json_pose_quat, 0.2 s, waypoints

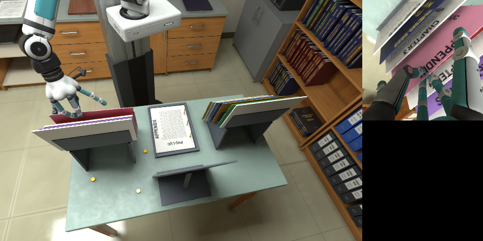R 432 -433 352, 34 5 -94, 85 -44 29, 0, tips 0 -5 145, 95 -31 143, 6 7 148, -5 8 146, -98 -32 141. Base. Camera 990 -402 978, -43 37 -82, 56 83 8
{"arm": {"position": [0.432, -0.433, 0.352], "rotation": [0.071, 0.832, 0.526, 0.160], "gripper": 0.000, "thumb": [0.000, -0.005, 0.145], "index": [0.095, -0.031, 0.143], "middle": [0.006, 0.007, 0.148], "ring": [-0.005, 0.008, 0.146], "little": [-0.098, -0.032, 0.141]}, "base": [0.000, 0.000, 0.000]}

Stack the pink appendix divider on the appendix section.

{"arm": {"position": [0.462, -0.405, 0.446], "rotation": [0.064, 0.833, 0.527, 0.156], "gripper": 0.011, "thumb": [0.000, 0.013, 0.133], "index": [0.094, -0.030, 0.144], "middle": [-0.008, -0.011, 0.131], "ring": [0.007, -0.009, 0.132], "little": [-0.101, -0.033, 0.139]}, "base": [0.000, -0.001, 0.001]}
